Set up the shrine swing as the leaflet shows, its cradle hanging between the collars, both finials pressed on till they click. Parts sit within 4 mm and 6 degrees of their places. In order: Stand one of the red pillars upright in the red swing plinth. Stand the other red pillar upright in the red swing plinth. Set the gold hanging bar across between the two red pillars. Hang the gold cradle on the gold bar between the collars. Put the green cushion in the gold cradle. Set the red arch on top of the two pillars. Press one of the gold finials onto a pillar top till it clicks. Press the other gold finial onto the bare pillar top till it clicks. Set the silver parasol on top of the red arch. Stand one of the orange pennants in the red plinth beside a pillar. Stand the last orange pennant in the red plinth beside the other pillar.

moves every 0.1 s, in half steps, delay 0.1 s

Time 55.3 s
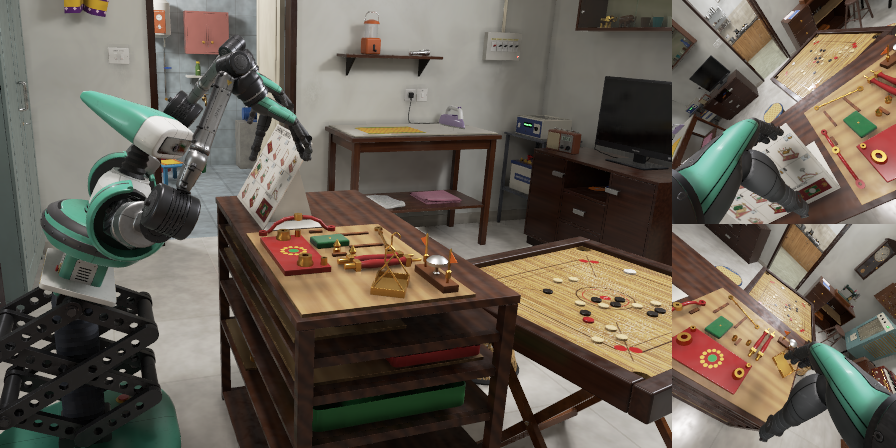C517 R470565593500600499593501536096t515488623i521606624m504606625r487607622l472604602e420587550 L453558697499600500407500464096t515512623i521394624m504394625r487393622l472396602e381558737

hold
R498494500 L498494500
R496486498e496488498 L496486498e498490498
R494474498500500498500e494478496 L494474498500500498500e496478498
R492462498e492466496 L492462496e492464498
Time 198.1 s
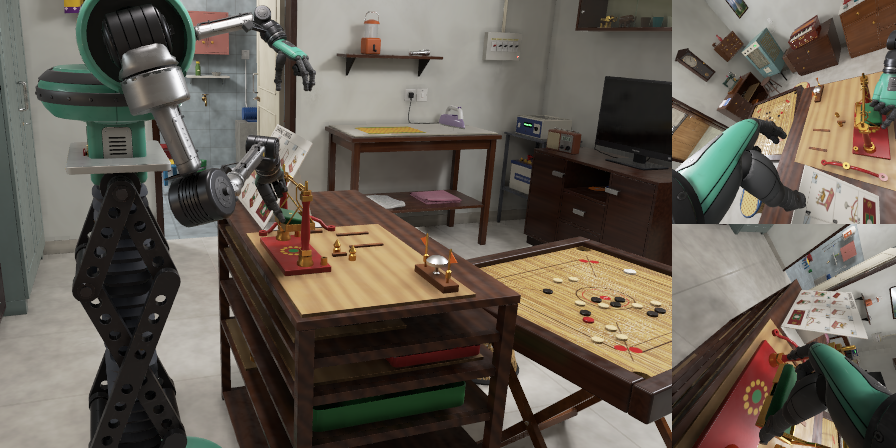C517 R462608631534593511467501594074t515486622i516608623m506544566r490542558l478540553e441572522 L469534708508600496412508547085t515503624i524404626m506403625r490460566l479461559e369508698

R486498496t500501501m500500506r500499504l500499504
R492498498m500501505
Rr500500502l500500502
Rm500500502
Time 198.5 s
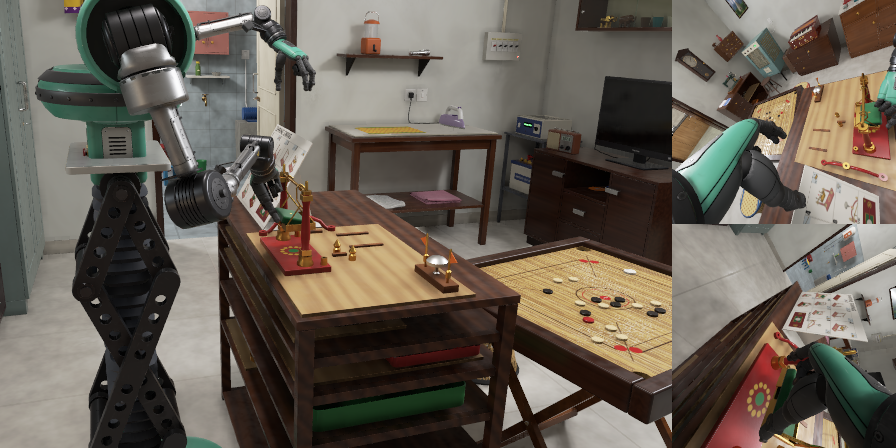C517 R461608630534593511467501594072t515488623i515606623m506544573r490541562l478539557e441573521 L469534708508600496412508547085t515503624i524404626m506403625r490460566l479461559e369508698

Rt500505501i500497501r500499504l501500503
Rt500510502i500492502
Rt500514502i500489502
Rt500512501i500486501
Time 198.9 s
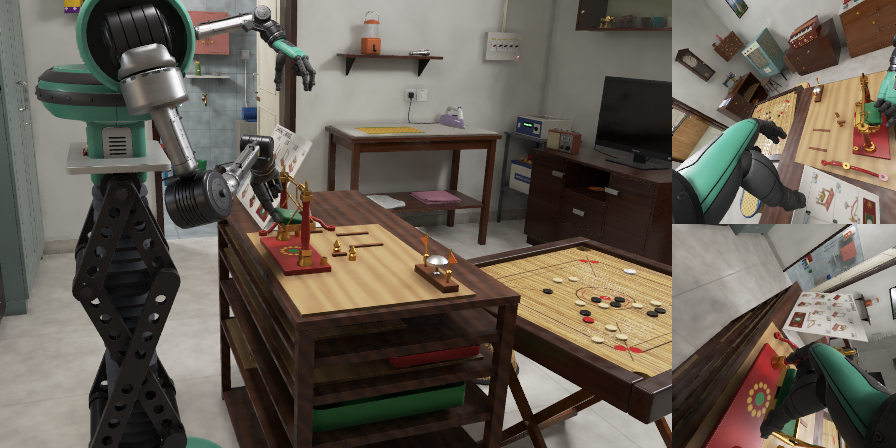C517 R461608630534593511467501594060t515496624i515598625m506544574r490540566l479539560e441573521 L469534708508600496412508547085t515503624i524404626m506403625r490460566l479461559e369508698

Ri500489500
Ri500497500
Rt500502498i500498500
Rt500497500i500495500r500501499
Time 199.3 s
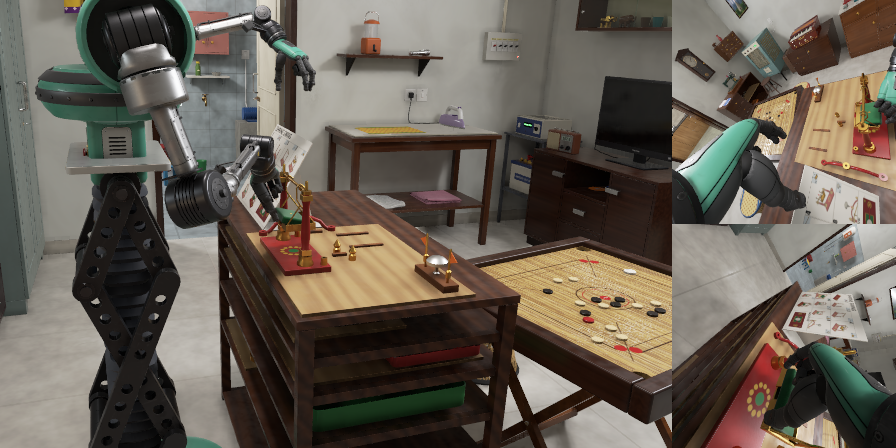C517 R461608630534593511467501594047t515504625i515590626m506544574r490540566l479539560e441573521 L469534708508600496412508547085t515503624i524404626m506403625r490460566l479461559e369508698

Rt500502501i500489500m500500498r500501498l500500498
Rt500499500i500501500m501500500r501500500l501500500
Rt500505499i501500500m500500499r501500500
Rt500496499i500505500m500500501r500500501l500500501
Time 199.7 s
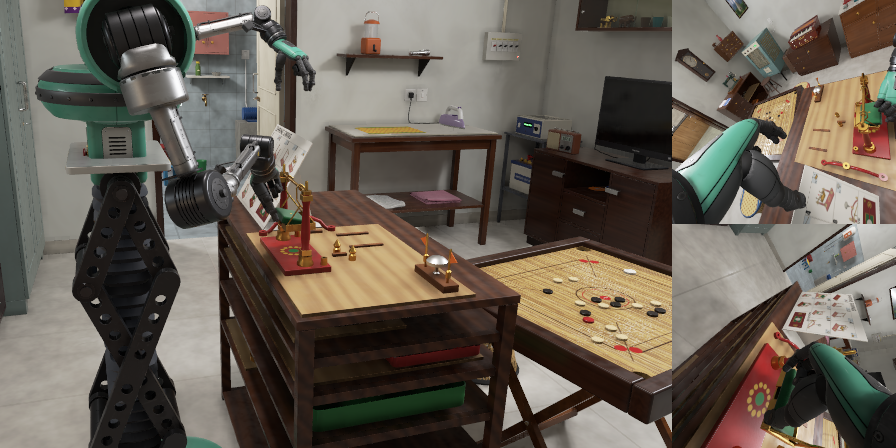C517 R461608630534593511467501594045t515505625i515586626m507543574r491540566l479539559e441573521 L469534708508600496412508547085t515503624i524404626m506403625r490460566l479461559e369508698

Rt500501499
hold
hold
R502502500
R504502502
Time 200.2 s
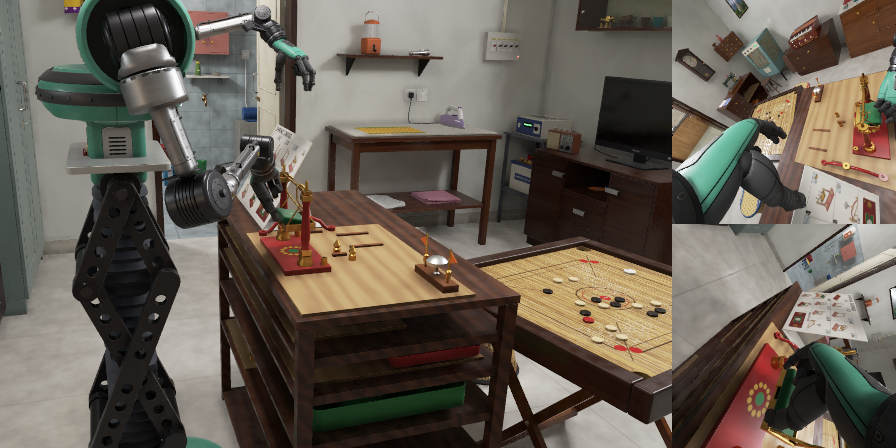C517 R461608630534593511467501594044t515506624i515587626m506544574r490540566l478539560e441573521 L469534708508600496412508547085t515503624i524404626m506403625r490460566l479461559e369508698

R508502504
R512502504
R514502504
R516500504
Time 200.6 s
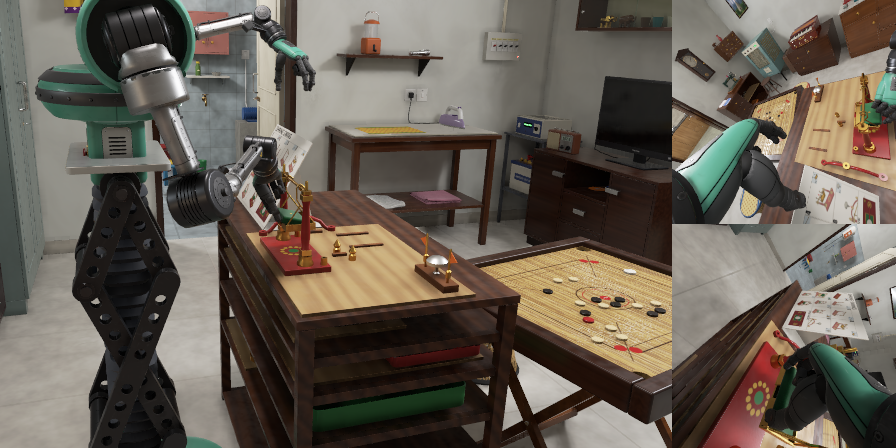C517 R463609631534593511467501594044t515506624i515587626m506544574r490540566l478539560e442572522 L469534708508600496412508547085t515503624i524404626m506403625r490460566l479461559e369508698

R516500506
R516500506
R514500504
R512500502
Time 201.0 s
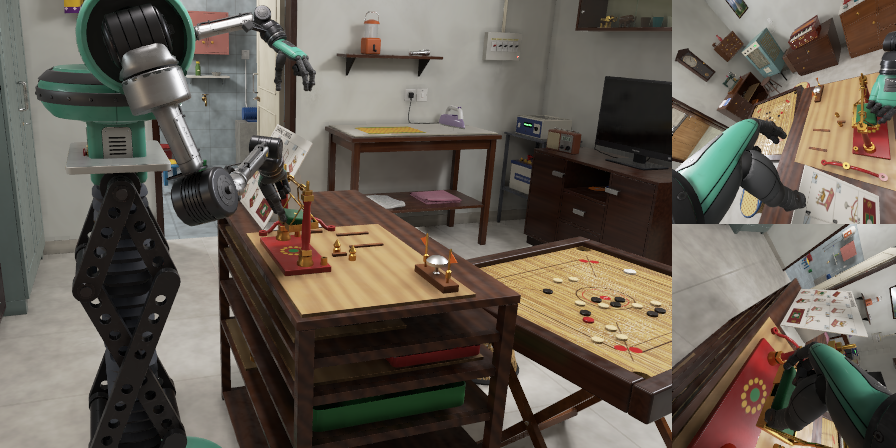C517 R466609632534593511467501594044t515506624i515587626m506544574r490540566l478539560e443572523 L469534708508600496412508547085t515503624i524404626m506403625r490460566l479461559e369508698

R508498502
R506498502
hold
hold
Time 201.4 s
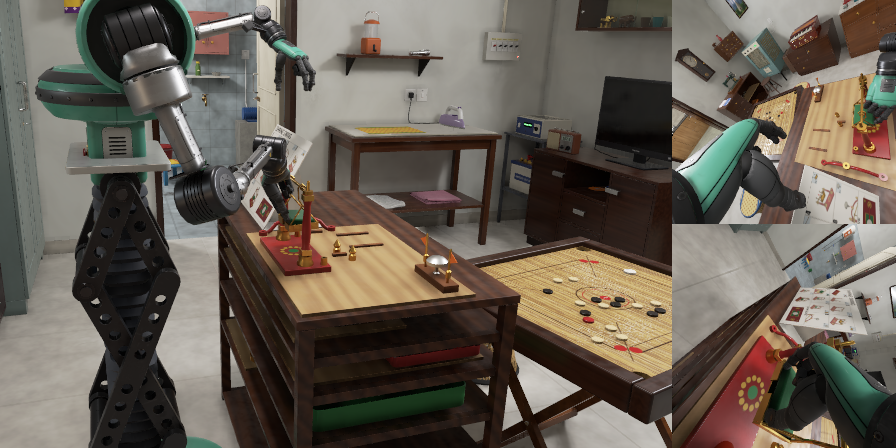C517 R468609633534593511467501594044t515506624i515587626m506544574r490540566l478539560e444571524 L469534708508600496412508547085t515503624i524404626m506403625r490460566l479461559e369508698

R498500500
R496500498
R492498496
R488498494
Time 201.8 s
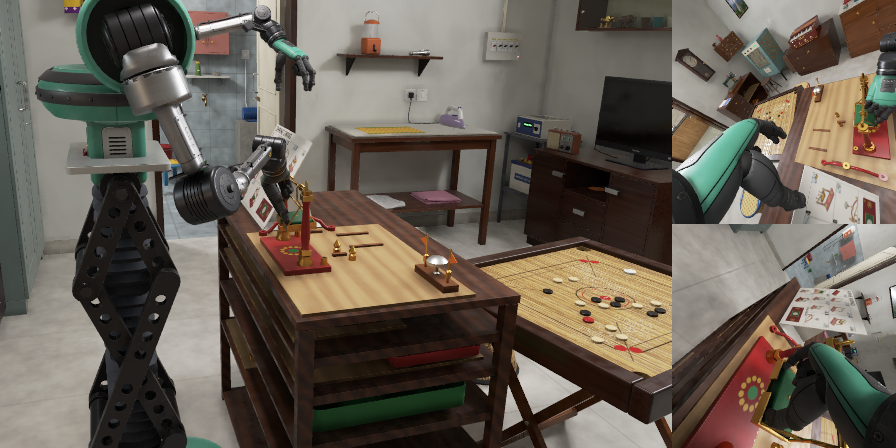C517 R467609632534593511467501594044t515506624i515587626m506544574r490540566l478539560e444572524 L469534708508600496412508547085t515503624i524404626m506403625r490460566l479461559e369508698

R484498494
R482496494
R476490492
R470484488
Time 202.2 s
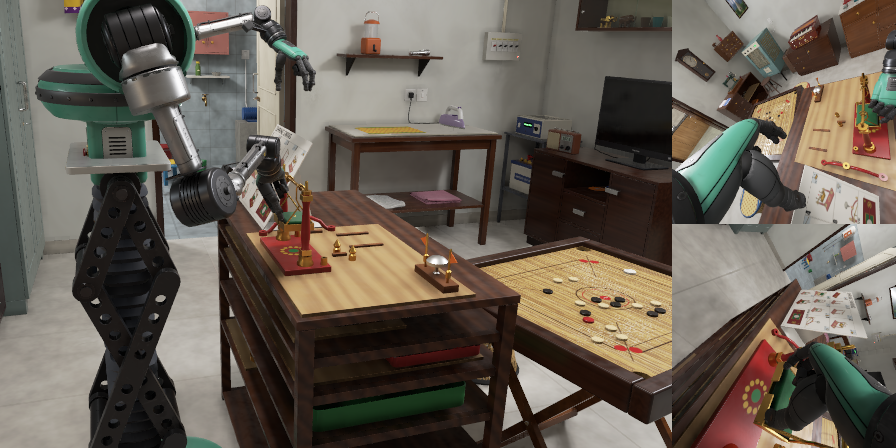C517 R463608631534593511467501594044t515506624i515587626m506544574r490540566l478539560e442572522 L469534708508600496412508547085t515503624i524404626m506403625r490460566l479461559e369508698

R466480486
R464476488
R470480490
R482486492
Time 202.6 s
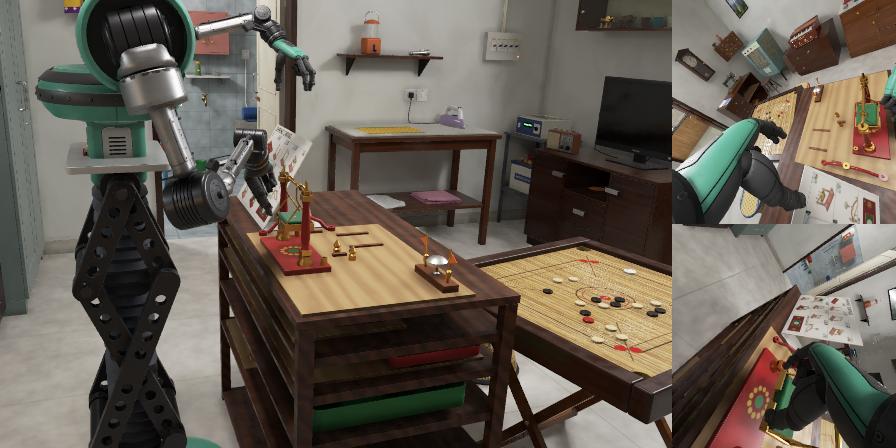C517 R456603628534593511467501594044t515506624i515587626m506544574r490540566l478539560e439573519 L469534708508600496412508547085t515503624i524404626m506403625r490460566l479461559e369508698

R492494496
hold
R500500500
hold
hold
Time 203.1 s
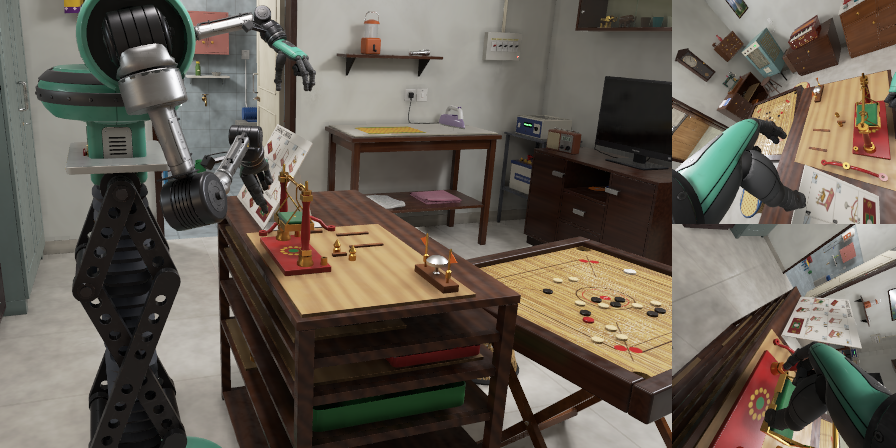C517 R455602628534593511467501594044t515506624i515587626m506544574r490540566l478539560e439573519 L469534708507600496412508547085t515503624i524404626m506403625r490460566l479461559e369508698

R508492492502500502500 L504500490500496500500t500493500i500505500m500506500
R516484480502500504500 L512502478500492498500t500487500i500510500m500511500
R530472464502500508500 L522508458498484498500t500487500i500511500m500512500
R544460450504500510500 L532510442498476500500t500487500i500511500m500512500
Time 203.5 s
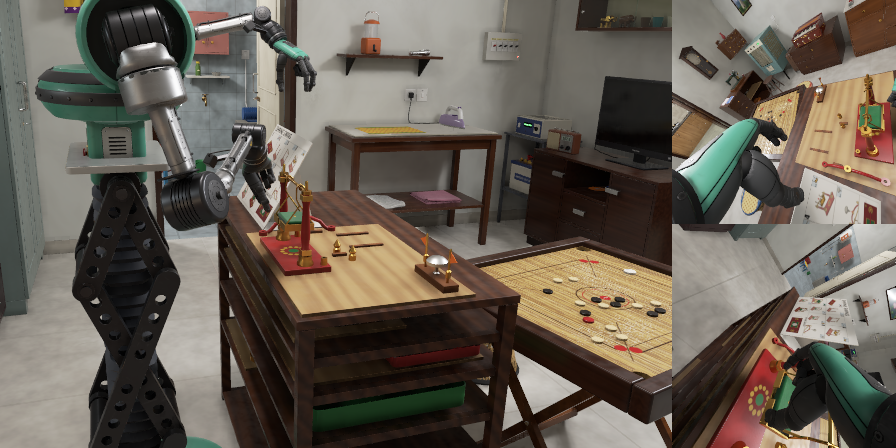C517 R458599624531594512467499594044t515506624i515587626m506544574r490540566l478539560e441572515 L471535704509600496410510541065t515493624i524413626m506413625r490460566l479461559e368508698

R556450436506500512500 L540512426498470500500t500488500i500511500m500512500
R562446428506500514500e528478444 L544512418496466498500t500490500i500511500m500510500
R564444426504500514500e526474446 L546514414496464496500t500498500i500501500m500502500
R564444428504504514500e524472450 L546514414496462496500i500502500m500501500
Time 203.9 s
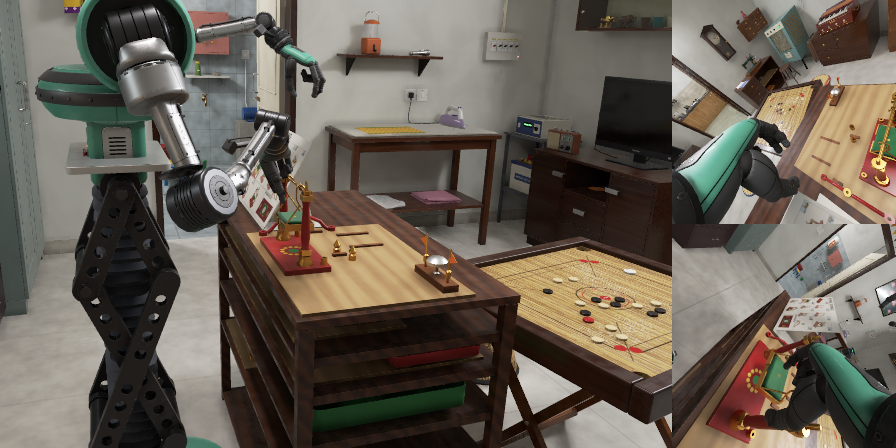C517 R470588609522596516467492594044t515506624i515587626m506544574r490540566l478539560e447568503 L480538687510599496402511518042t515481624i524424626m506425625r490460566l479461559e370509698

R566444428502510512500e522472454 L546512414494462496500i500501500
R566448428498516512500e518474458 L546514414494462496500t500496499i500505499m500503499r500500499
R564450428496522510500 L546514416496462498500t500498500i500503500m500502500r499500500
R566450428496526508500 L546514420496462498500i500502500
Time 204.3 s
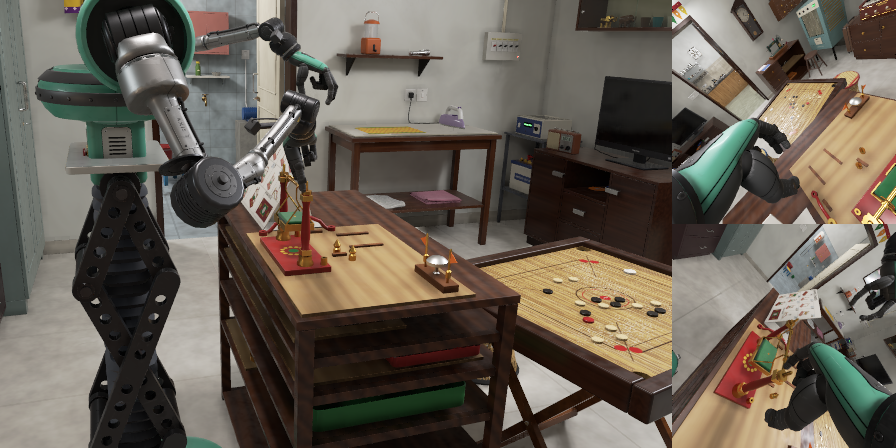C517 R484577593516598515479489597044t515506624i515587626m506544574r490540566l478539560e451562494 L490541668513599495401513491040t515481624i524426625m506426625r490460566l479461559e382514698

R566452428494528506500 L538516430496462498500t500495500i499503500m500502500r500500499l500499499e572520488
R566450428494528506500 L528518444498464498500t500499500i500501500m501500500r501500500l500499500
R564450430494528508500 L516518466500464500500i500499500
R566450430494528508500 L506522482500464502500r500500501
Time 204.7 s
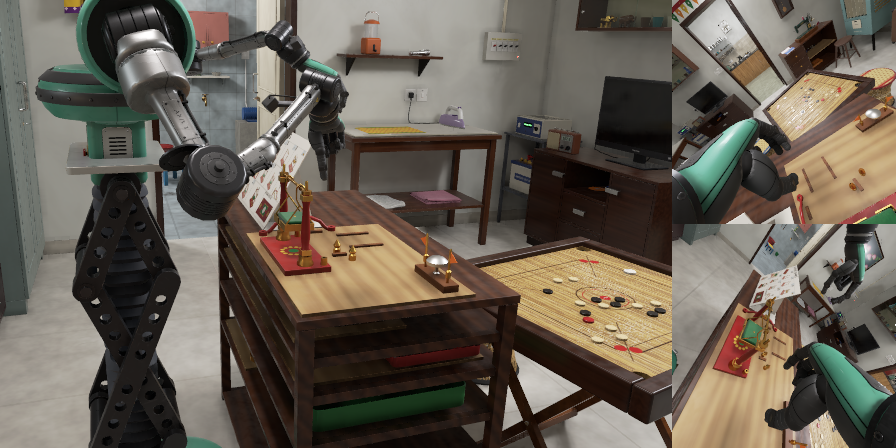C517 R498566577513599508500492600044t515506624i515587626m506544574r490540566l478539560e454556487 L497545656515599497407513464037t515479624i524428625m507427625r491460566l478460559e396518694

R566450430494526506500 L498524494500462502500i500499500
R566450428494526506500 L496524498500462502500m499500500
R566450428494528508500e520472488 L496524500500464502500
R564450428496528508500e520474492 L496526500500464504500
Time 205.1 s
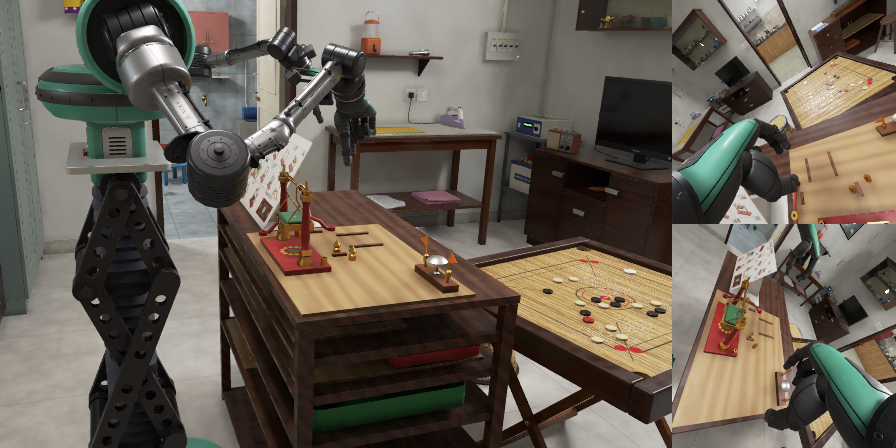C517 R512556562508600502520496598044t515506624i515587626m506544574r490540566l478539560e458549483 L496550655514599501421511440039t515480624i524427625m506426625r490460566l478460559e403521691

R564452426496528506500 L496526500500464504500
R562454424496528506500 L496524500500464504500
R560454422498530504500 L496524500500464504500
R556456418502532502500 L496524498500464504500
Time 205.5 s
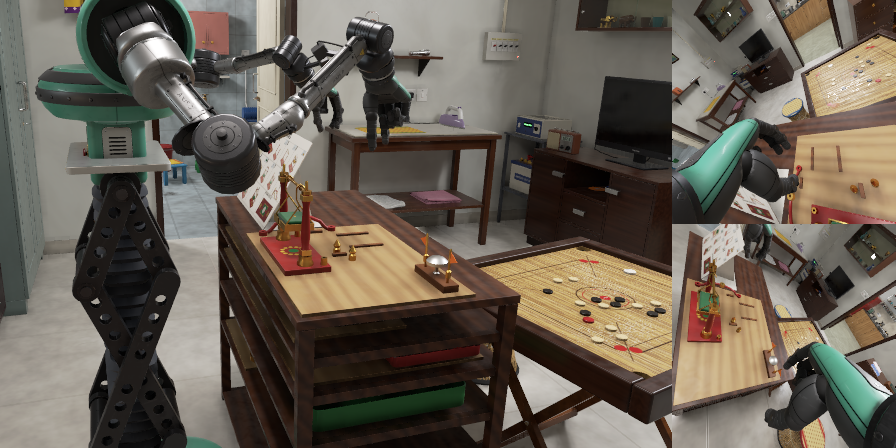C517 R526546545503600499541499591044t515506624i515587626m506544574r490540566l478539560e462542480 L495556656510599503439509421039t515480624i524427625m506426625r490460566l478460559e409525687

R550462412506534500500 L496524498500464502500
R546466410508534498500 L494526500502464502500
R542468418506530498500 L492532506500464504500e524512480
R536472430506526498500 L490538512498464504500
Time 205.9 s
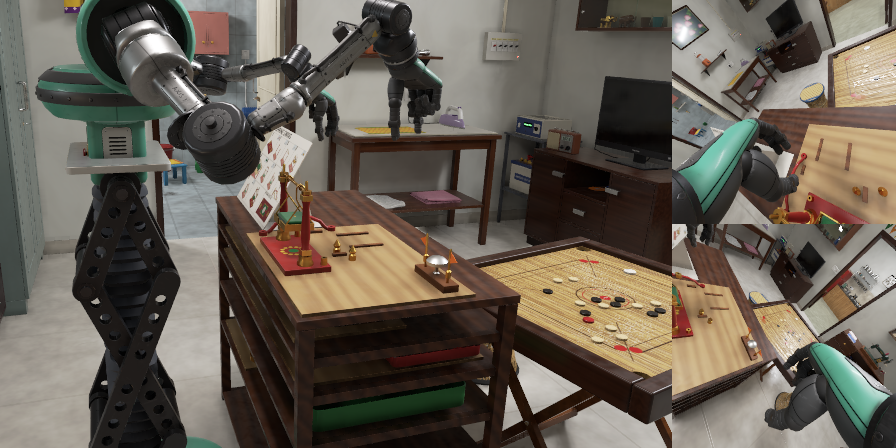C517 R536538527504600503562495579044t515506624i515587626m506544574r490540566l478539560e460538475 L494562656507600505463508407039t515480624i524427625m506426625r490460566l478460559e415528683

R526480450504520498500 L486546524498464502500
R516488468502512498500 L482554532498464502500
R508494486 L478560538498464500500
R502496496500502500500 L474566542498464500500
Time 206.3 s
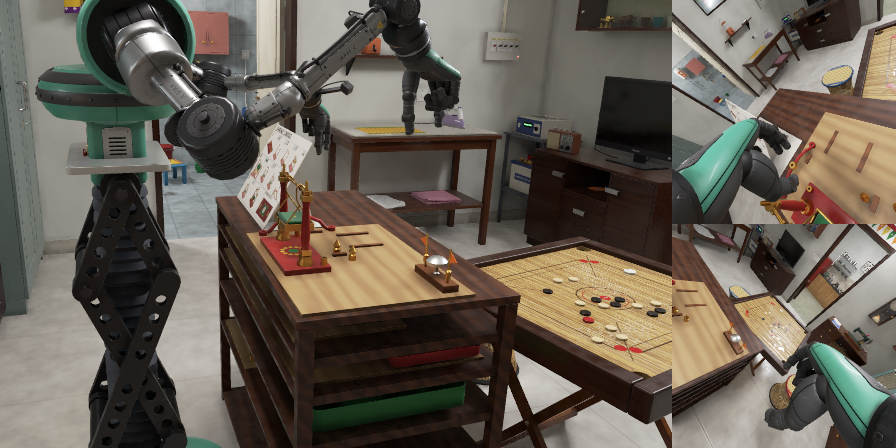C517 R540535519505600506569492572044t515506624i515587626m506544574r490540566l478539560e460537473 L490574662505600505489506401039t515480624i524427625m506426625r490460566l478460559e414534681

L474568544498464502500
L474566542496464502500e486518498
L474566542496464500500
L474566544498464500500
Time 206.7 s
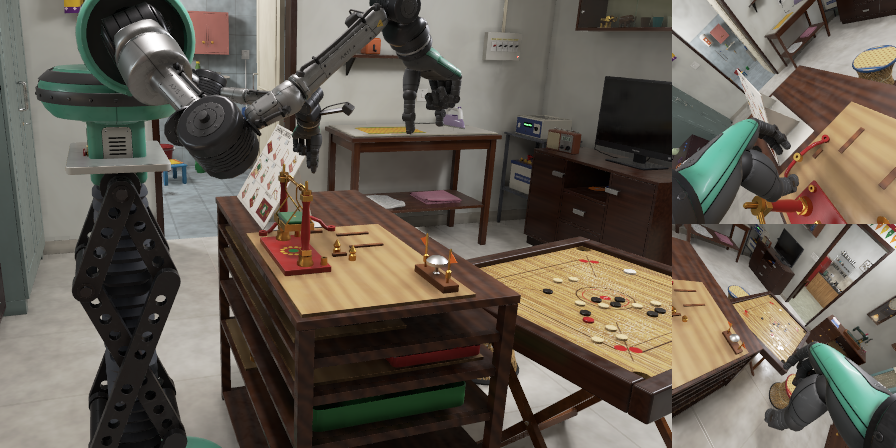C517 R540535519505600506569493572044t515506624i515587626m506544574r490540566l478539560e460537473 L485588672503600503516503401039t515480624i524427625m506426625r490460566l478460559e411538680

L476566542498464502500
R500500502 L476566542496466502500
L474566542496466500500
L474564540498464500500
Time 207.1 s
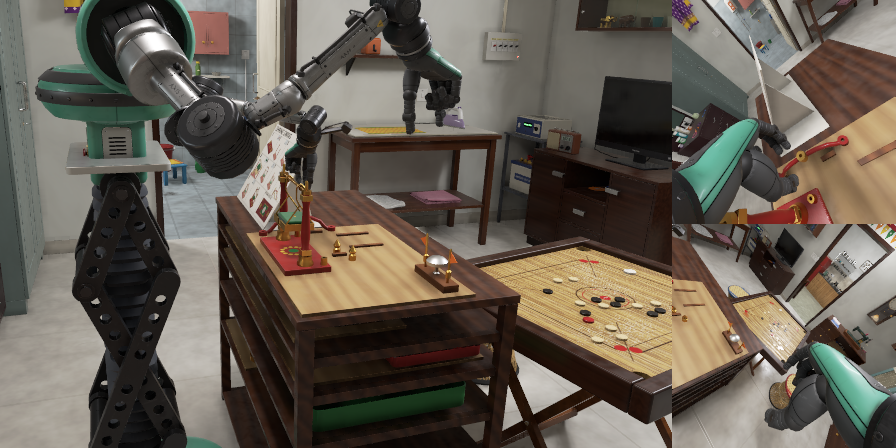C517 R540535519505600506569493572044t515506624i515587626m506544574r490540566l478539560e460537473 L479603681501600501542500409039t515480624i524427625m506426625r490460566l478460559e408543678

L478558536498468500500
L482550532498474500500
L486536524498480500500
L490522514500488500500
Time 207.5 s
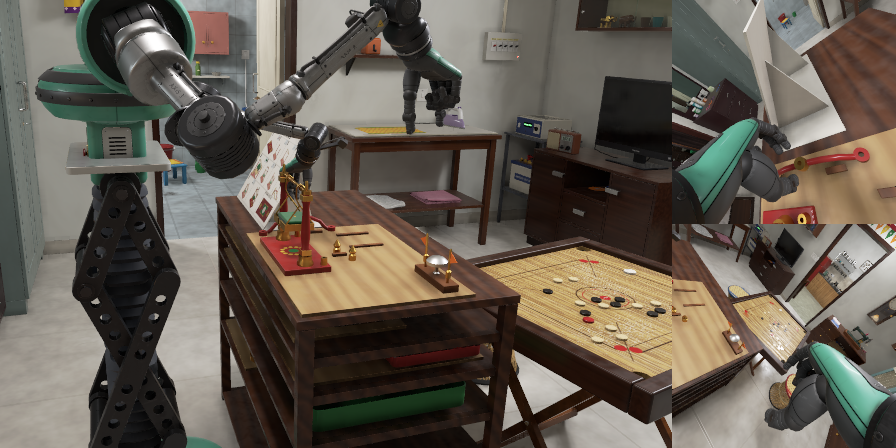C517 R540535519505600506569493572044t515506624i515587626m506544574r490540566l478539560e460537473 L475614688501600499560499420039t515480624i524427625m506426625r490460566l478460559e408547675

L496510506500494500500
Le504494502
L500498500
hold
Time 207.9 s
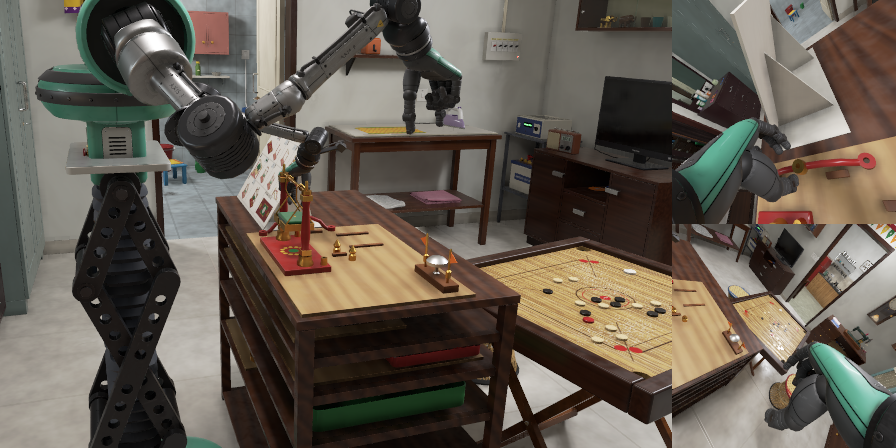C517 R540535519505600506569493572044t515506624i515587626m506544574r490540566l478539560e460537473 L475615689501600499562499421039t515480624i524427625m506426625r490460566l478460559e409546675

hold
L500504500
L500510500
L500520500
L500528502502502500500
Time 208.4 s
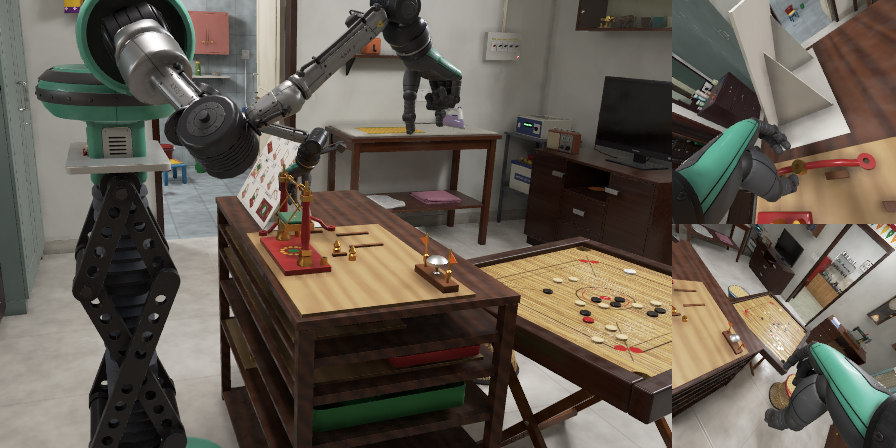C517 R540535519505600506569493572044t515506624i515587626m506544574r490540566l478539560e460537473 L475617689501600499562499421039t515480624i524427625m506426625r490460566l478460559e409547675

L498532500
L498532500
L500526500500500498500
L500518500
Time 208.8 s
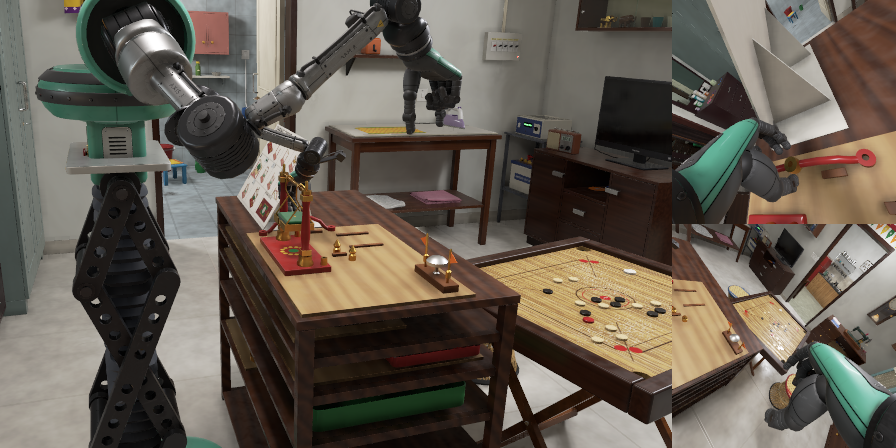C517 R540535519505600506569493572044t515506624i515587626m506544574r490540566l478539560e460537473 L475624689500600500561500421039t515480624i524427625m506426625r490460566l478460559e410549672

L500510500
L500506500
hold
hold
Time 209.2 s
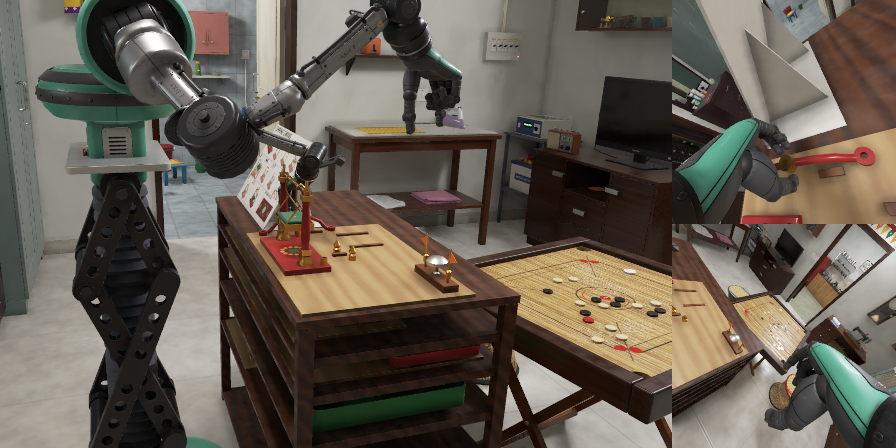C517 R540535519505600506569493572044t515506624i515587626m506544574r490540566l478539560e460537473 L475626689501600500561499421039t515480624i524427625m506426625r490460566l478460559e410549671

L500500500t500498500i500503500m500502500
Lt500496500i500505500m500505500
Li500505500
Lt500496500i500505500m500505500
Lt500497500i500505500m500505500
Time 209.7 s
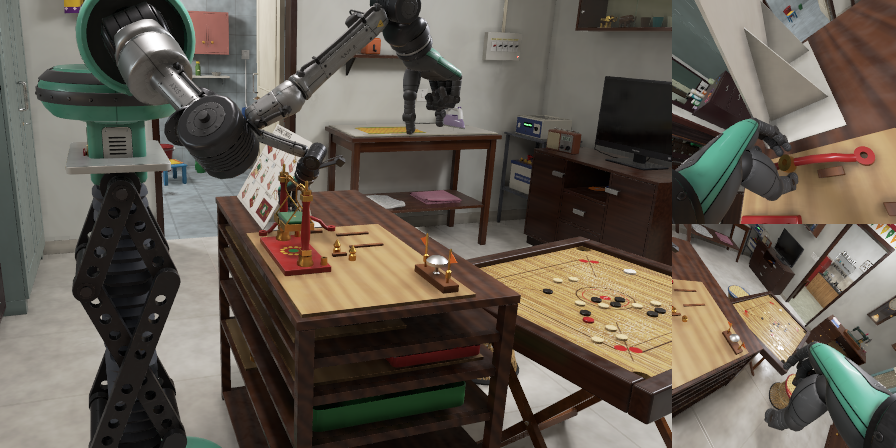C517 R540535519505600506569493572044t515506624i515587626m506544574r490540566l478539560e460537473 L475626689501600500561499421030t515476624i524431625m506431625r490460566l478460559e410549671

Lt500497500i500505500m500505500
Lt500497500i500506500m500505500
Lt500496500i500506500m500505500
Lt500496500i500506500m500505500
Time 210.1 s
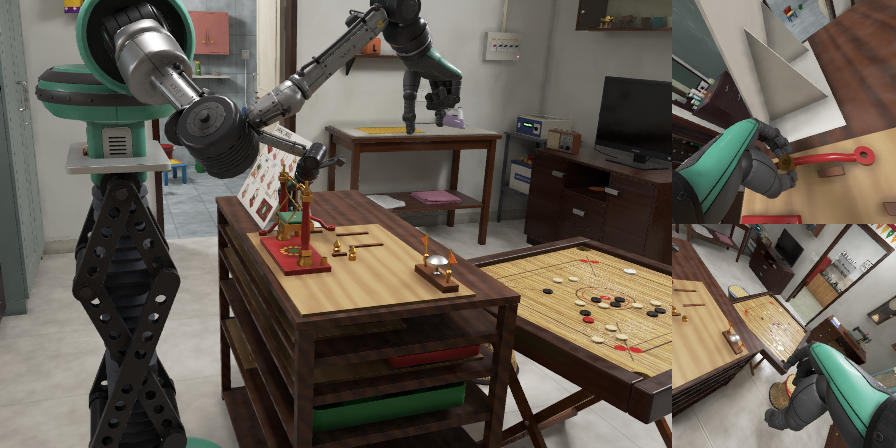C517 R540535519505600506569493572044t515506624i515587626m506544574r490540566l478539560e460537473 L475626689501600500561499421021t515473624i524438626m506437625r490460566l478460559e410549671

Lt500501500i500501500m500505500
Lt500497499i499502499m500501499
Lt501491498i499504498m500502498r500500498l501500499
Lt501485497i499506498m500503498r500500497l501500497
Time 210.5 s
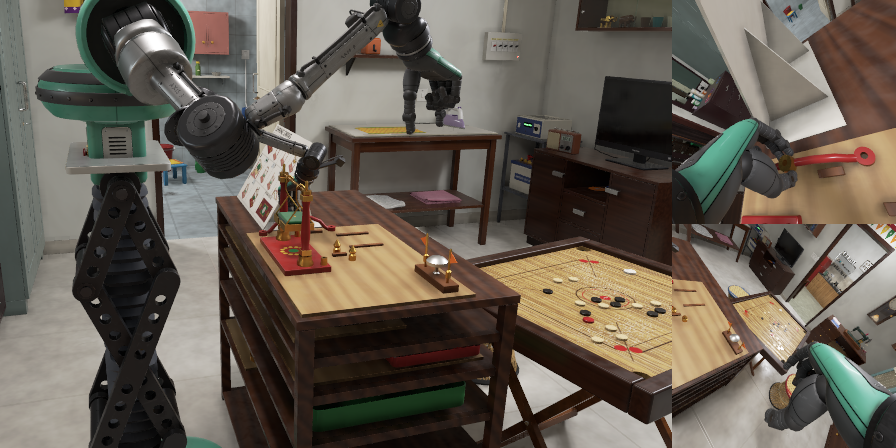C517 R540535519505600506569493572044t515506624i515587626m506544574r490540566l478539560e460537473 L475626689501600500561499421019t515473624i524440625m506439625r490460566l479460559e410549671

Lt501489498i499505499
Li499506499r500500497
Li499507498m500505498r500500497l500500498
Lt501490497l500500498
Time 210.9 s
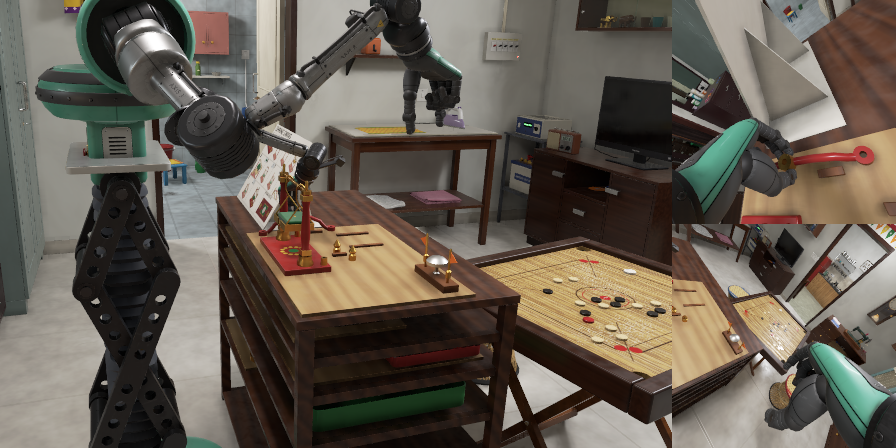C517 R540535519505600506569493572044t515506624i515587626m506544574r490540566l478539560e460537473 L475626689501600500561499421017t515472624i524440626m506439625r490460562l479460556e410549671

Lt501489497r500500497l500500498
Lr500500497l500499498
Lt501488497m500505498l500499498
L500496500r500499498l500499498
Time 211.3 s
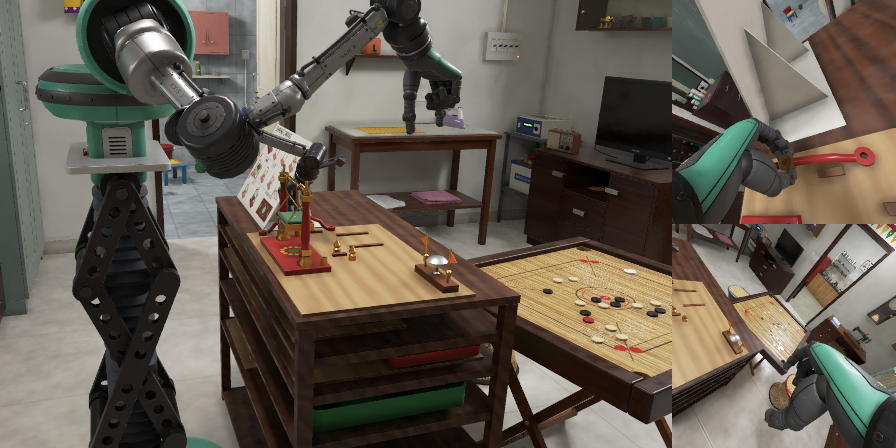C517 R540535519505600506569493572044t515506624i515587626m506544574r490540566l478539560e460537473 L475626689501600500561499421017t515472624i524441626m506439625r490460559l479459553e410549671

L500490500r500499498l500499498
L500482500t501487497
L500476500m500506498r499499499
L498474500
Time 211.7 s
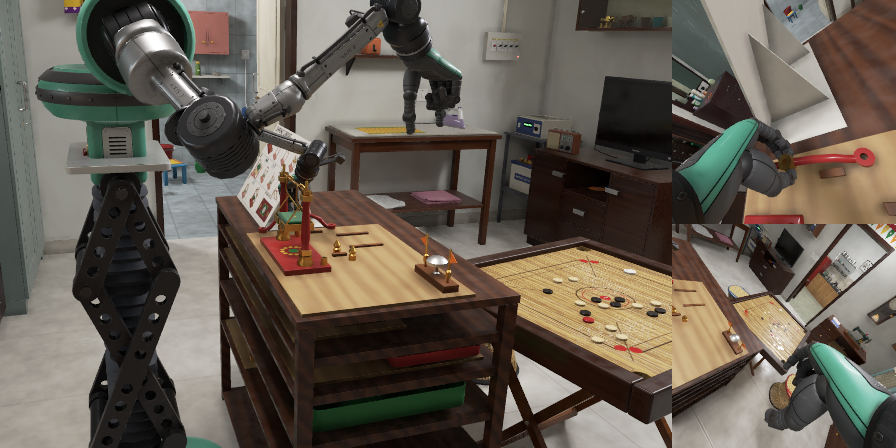C517 R540535519505600506569493572044t515506624i515587626m506544574r490540566l478539560e460537473 L475623689501600500561499421017t515471624i524441626m506439625r490459557l478458552e409549673

L498476500t501487496i498507497r499499499l500500499
L500480500r500498499
L502486500t502486496
hold
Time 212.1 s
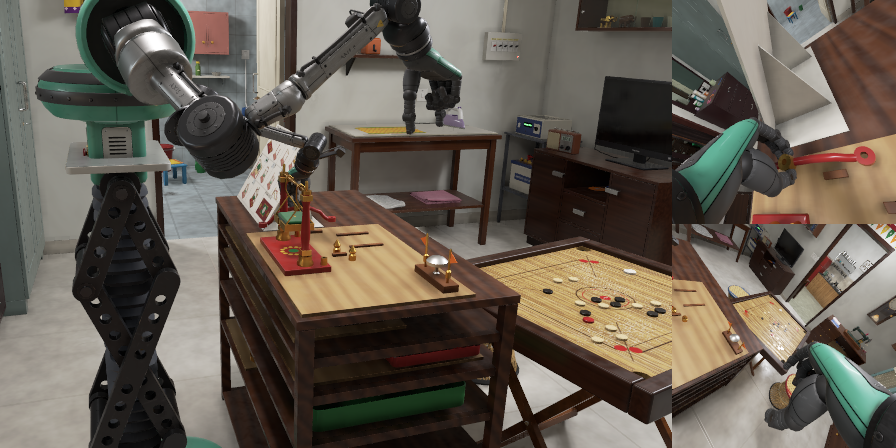C517 R540535519505600506569493572044t515506624i515587626m506544574r490540566l478539560e460537473 L475619689501600500561499421017t515471624i524441625m506439625r490457556l478458551e409548674

hold
hold
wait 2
L504490496500504500500
L510478494500508500500
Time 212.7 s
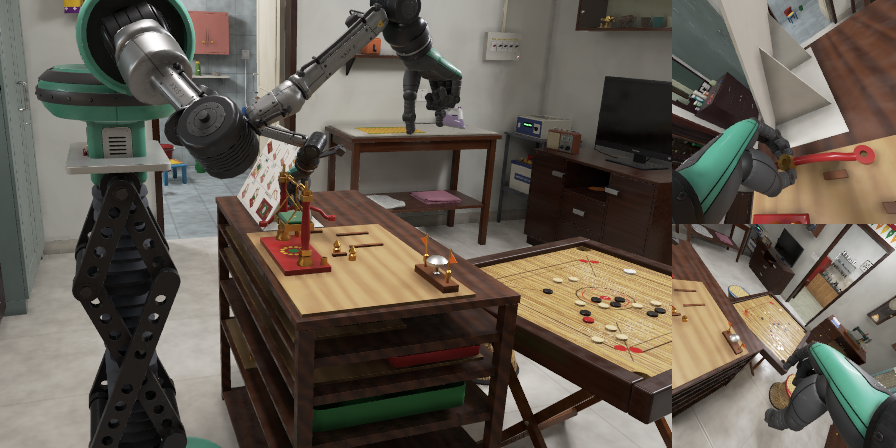C517 R540535519505600506569493572044t515506624i515587626m506544574r490540566l478539560e460537473 L475618689501600500560499420017t515471624i524440625m506439625r490457556l478458551e409548674

L520462490500516500500
L530446486498524502500
L538432482498530502500e514470514
L542422480498534502500
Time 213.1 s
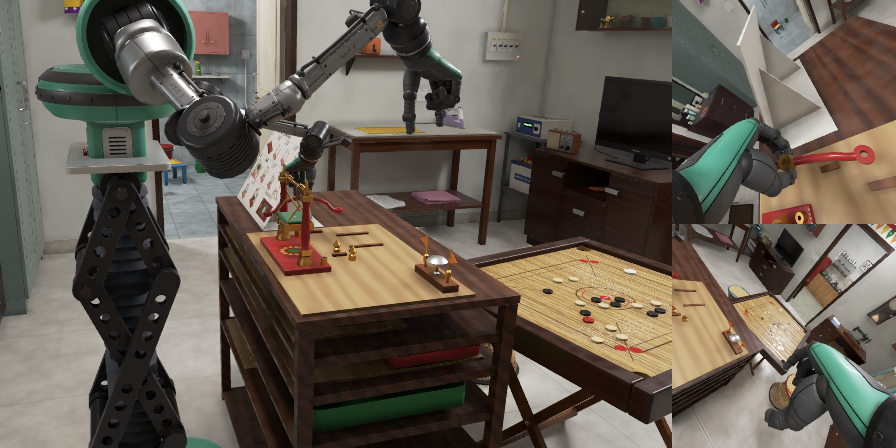C517 R540535519505600506569493572044t515506624i515587626m506544574r490540566l478539560e460537473 L481607686500600499546499411017t515471624i524440625m506439625r490457556l478458551e410544676

L544418478498536500500
L546420478498536500500
L544420478498534500500
L540422476498534500500
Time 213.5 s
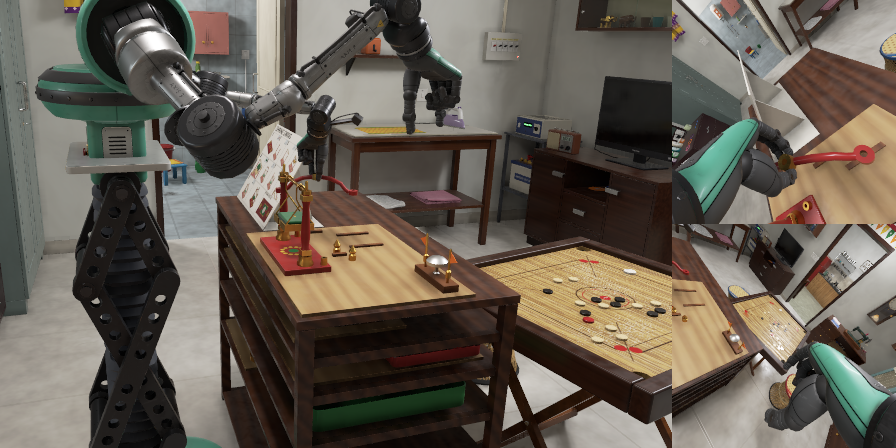C517 R540535519505600506569493572044t515506624i515587626m506544574r490540566l478539560e460537473 L491590681500600498521498402017t515471624i524440625m506439625r490457556l478458551e414537678

L530430472498536500500
L518440468498536498500e500474516
L504450464498534496500e490478520
L494456462498534494500
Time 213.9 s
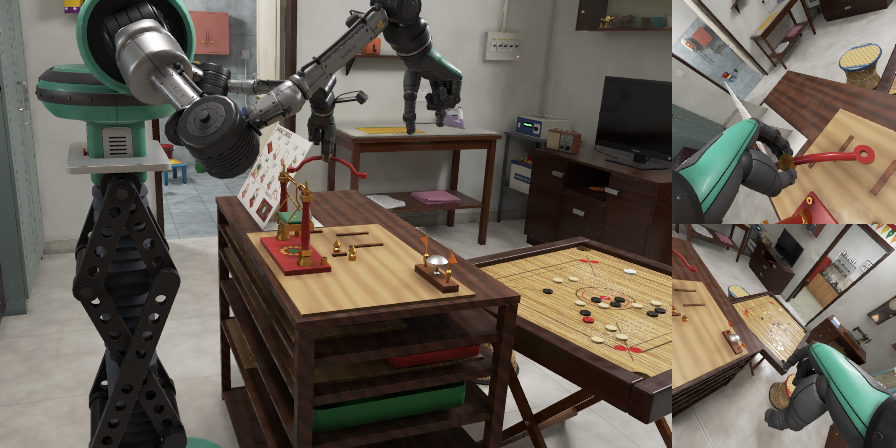C517 R540535519505600506569493572044t515506624i515587626m506544574r490540566l478539560e460537473 L495576674500600497495497400017t515471624i524440625m506439625r490457556l478458551e414532681

L490460460498536494500
L488462458498534494500
L488462458498534494500
L488462458498534494500
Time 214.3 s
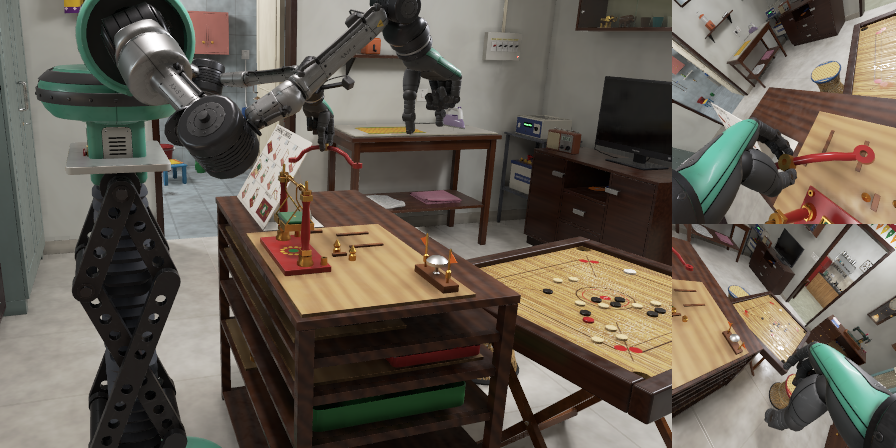C517 R540535519505600506569493572044t515506624i515587626m506544574r490540566l478539560e460537473 L493568665504600496469497405017t515471624i524440625m506439625r490457556l478458551e410530685

L486466456500534496500t501486496i499507498m499507497
L480472454500534498500
L474482448502534498500
L468492444504534500500
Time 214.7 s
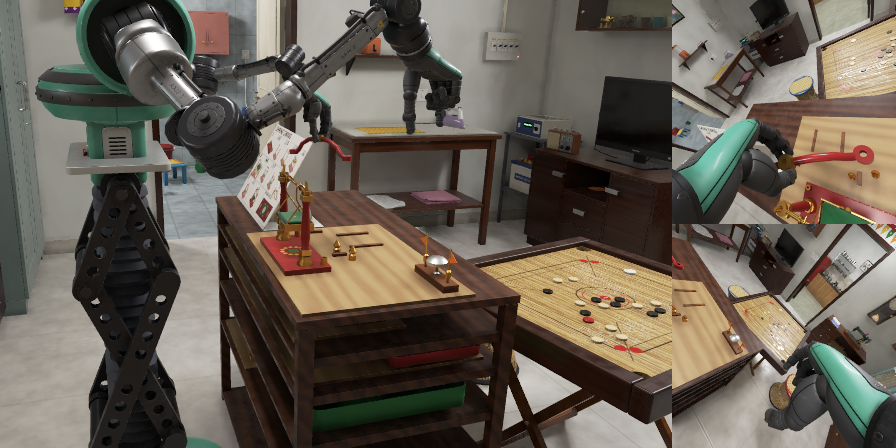C517 R540535519505600506569493572044t515506624i515587626m506544574r490540566l478539560e460537473 L489562655506600495446499416016t515471624i524440625m505439625r490457556l478458551e406528688

L462504438506534504500e490496506
L458512434506534506500
L460512438506530504500
L464512448506526504500
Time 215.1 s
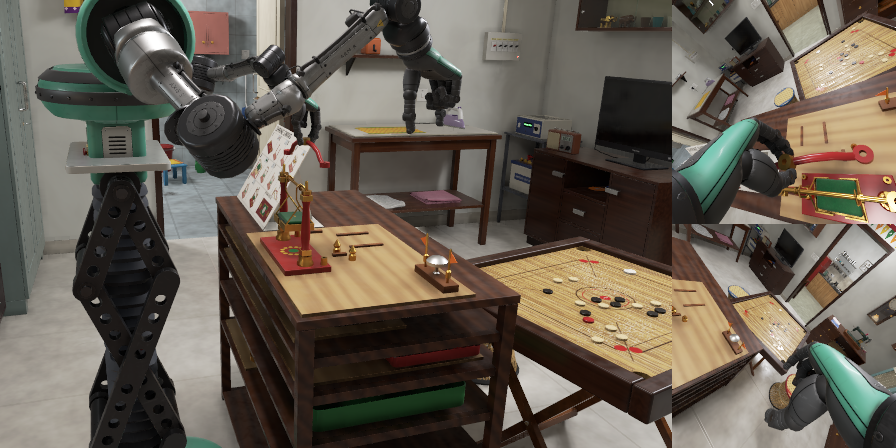C517 R540535519505600506569493572044t515506624i515587626m506544574r490540566l478539560e460536473 L480564641502600499427501432016t515471624i524441625m505439625r490457556l478458551e405529688

L474508462504518504500
L484504476502510502500
L492502490
L498502498500502502500
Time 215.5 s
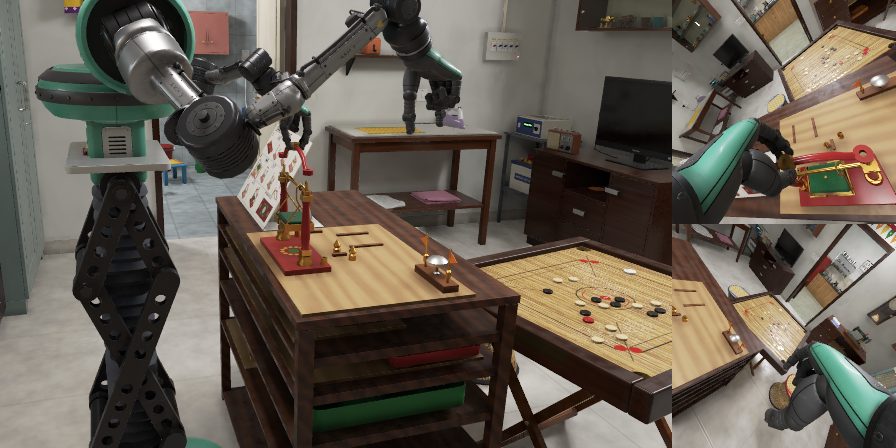C517 R540535519505600506569493572044t515506624i515587626m506544574r490540566l478539560e460537473 L476565635501600502421502439016t515471624i524441625m505439625r490457556l478458551e405530687

hold
L500498500500500500500
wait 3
L500500500
L500502500
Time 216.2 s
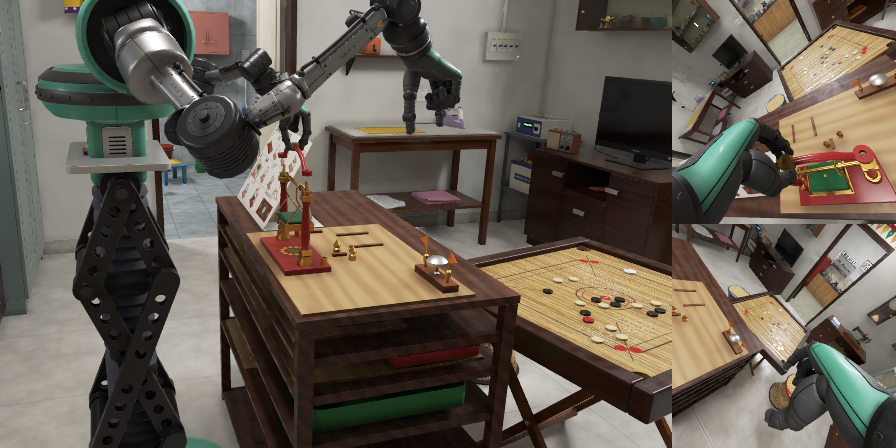C517 R540535519505600506569493572044t515506624i515587626m506544574r490540566l478539560e460537473 L476565635500600502421501439016t515471624i524441625m505439625r490457556l478458551e405530687

L500504500500502498500
L500506500498502498500
L500508500
L500510502498502498500
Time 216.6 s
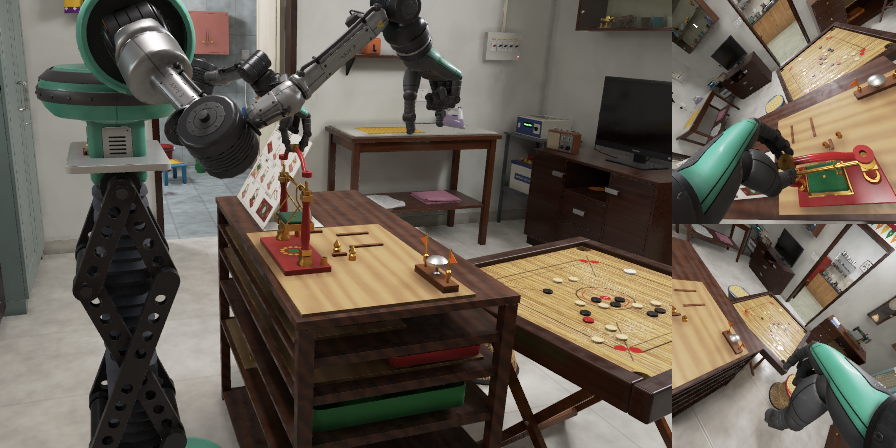C517 R540535519505600506569493572044t515506624i515587626m506544574r490540566l478539560e460537473 L476567635501600501420502440016t515471624i524441625m505439625r490457556l478458551e404530688

L500510502t500486496
L500510500
L500512500
L500514498
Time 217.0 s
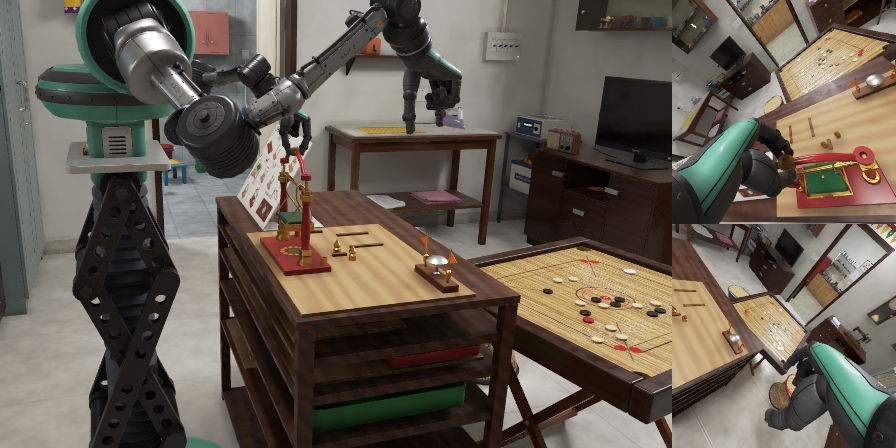C517 R540535519505600506569493572044t515506624i515587626m506544574r490540566l478539560e460537473 L476569636502600500420502440016t515471624i524441625m505439625r490457556l478458551e403531688

L500516500
L500520500
L500520500
L500516500
